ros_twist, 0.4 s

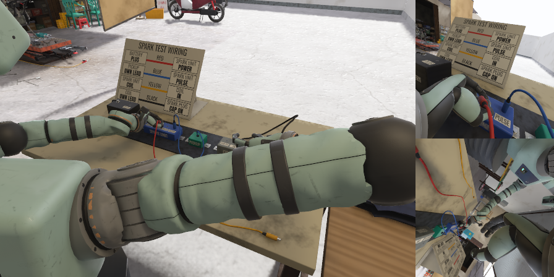R 409 -425 181, 92 31 -26, -32 95 0, 36, tips 12 15 104, 18 64 105, 3 64 105. L 665 -145 60, 30 -78 -55, -93 -36 0, 0, tips 15 -32 90, 16 -42 91, 6 -37 57. Base. Camera -166 -334 572, 82 2 -57, 3 -100 1

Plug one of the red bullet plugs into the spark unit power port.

right_twist: {linear: {x: 0.000, y: 0.000, z: 0.000}, angular: {x: 0.00, y: 0.00, z: 0.00}}
right_gripper: {position: 0.036}
right_thumb: {thumb_x: 0.000, thumb_y: 0.000, thumb_z: 0.000}
right_index: {index_x: 0.000, index_y: 0.000, index_z: 0.000}
right_middle: {middle_x: 0.000, middle_y: 0.000, middle_z: 0.000}
left_twist: {linear: {x: -0.064, y: 0.077, z: 0.014}, angular: {x: 0.63, y: 0.12, z: -0.12}}
left_gripper: {position: 0.000}
left_thumb: {thumb_x: 0.001, thumb_y: -0.003, thumb_z: -0.001}
left_index: {index_x: 0.002, index_y: 0.004, index_z: -0.004}
left_middle: {middle_x: 0.000, middle_y: -0.001, middle_z: -0.006}
cmd_vel: {linear: {x: 0.000, y: 0.000}, angular: {z: 0.000}}
